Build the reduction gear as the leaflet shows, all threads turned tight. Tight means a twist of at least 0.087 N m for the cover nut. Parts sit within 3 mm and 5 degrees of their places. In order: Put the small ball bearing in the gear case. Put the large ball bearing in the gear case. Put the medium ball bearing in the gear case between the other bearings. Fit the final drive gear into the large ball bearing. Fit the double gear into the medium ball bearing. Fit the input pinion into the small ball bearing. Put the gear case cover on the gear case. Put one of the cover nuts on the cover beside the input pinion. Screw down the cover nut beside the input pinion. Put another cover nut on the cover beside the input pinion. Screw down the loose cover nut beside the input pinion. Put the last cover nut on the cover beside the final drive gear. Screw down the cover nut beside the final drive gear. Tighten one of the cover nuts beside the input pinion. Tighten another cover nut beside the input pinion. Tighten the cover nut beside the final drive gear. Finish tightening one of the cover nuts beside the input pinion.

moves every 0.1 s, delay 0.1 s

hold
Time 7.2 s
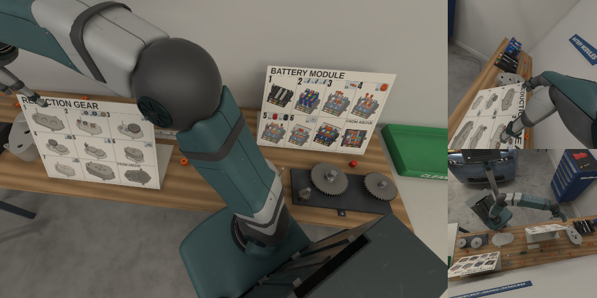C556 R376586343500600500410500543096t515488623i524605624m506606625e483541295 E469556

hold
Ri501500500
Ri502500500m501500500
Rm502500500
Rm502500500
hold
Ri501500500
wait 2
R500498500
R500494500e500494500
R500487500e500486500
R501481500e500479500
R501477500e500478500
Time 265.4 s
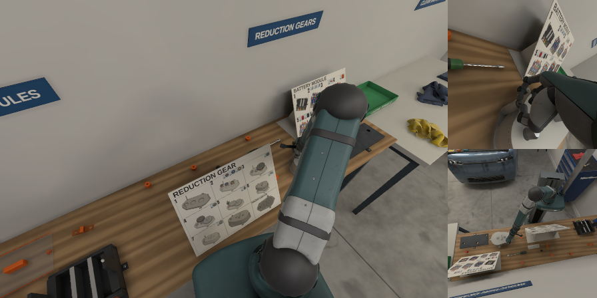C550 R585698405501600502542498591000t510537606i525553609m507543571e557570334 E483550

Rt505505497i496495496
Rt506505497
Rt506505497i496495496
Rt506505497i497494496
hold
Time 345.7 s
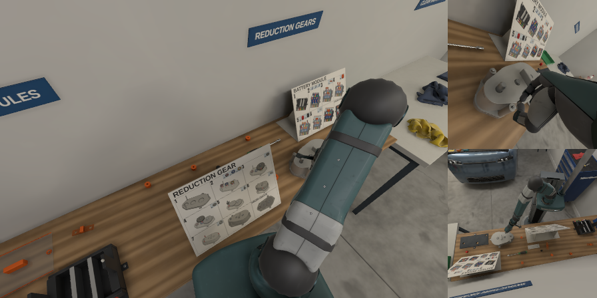C550 R598692382501600502555498583000t517534606i519555608m507544564e563561322 E483550

hold
R500506500
R500511500
R500511500
R501508500
hold
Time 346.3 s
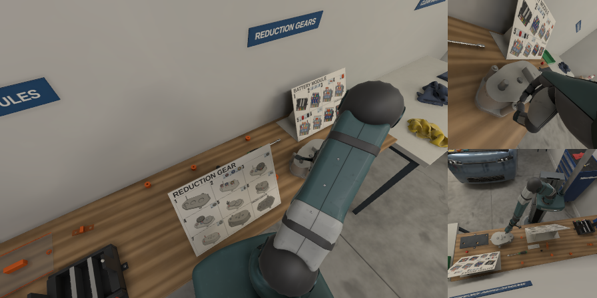C550 R598695382501600502555498583000t517534606i519555608m507544564e564563324 E483550

R500501500
hold
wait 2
R500501500
R501501500
R501502500
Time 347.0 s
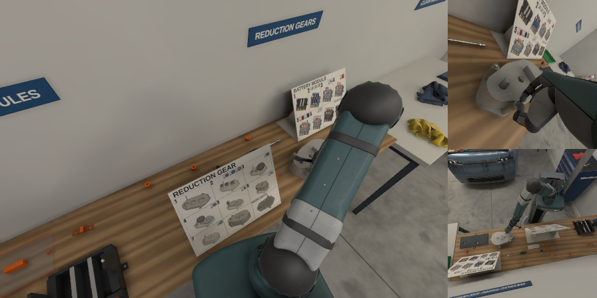C550 R598696382501600502555498583000t517534606i519555608m507544564e564564325 E483550

R500502500
R500502500
R500502500
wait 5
R500501501
R501501501
hold
hold
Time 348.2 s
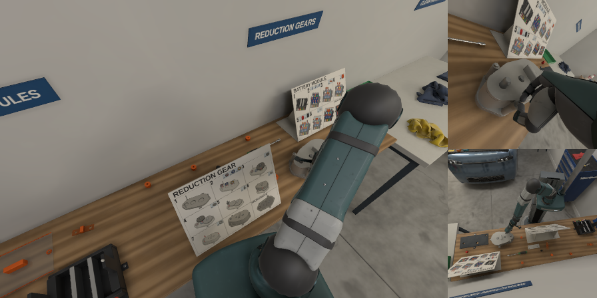C550 R598697382501600502555498583000t517534607i519554608m507544564e565565325 E483550

hold
hold
hold
R500501500
R499501499
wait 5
Rt501502499i500498499
Rt499500500i500499500
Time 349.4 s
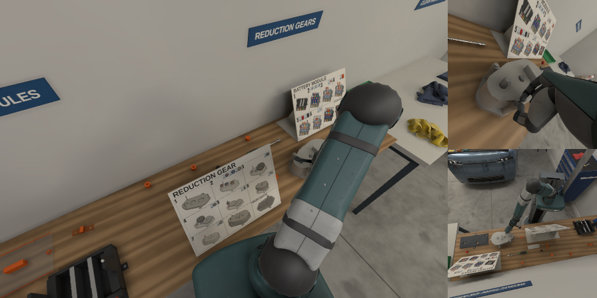C550 R598697382501600502556498583000t517534606i519554608m507544564e564565325 E483550

Rt500498500i500502500
Rt500495500i500505500
Rt501497500
Rt500499500i499505500m500500502
Rt500501500m500499506
